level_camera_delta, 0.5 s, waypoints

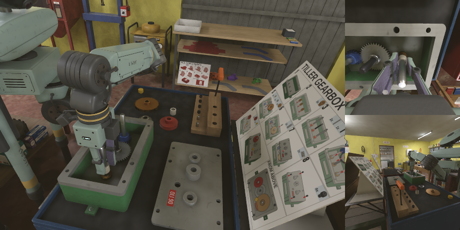R -150 408 351, 0 100 0, -17 0 -99, 21. Base. Camera 480, 3 58 81, 100 -6 0

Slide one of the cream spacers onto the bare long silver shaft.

R500513500500500500479 B500500500
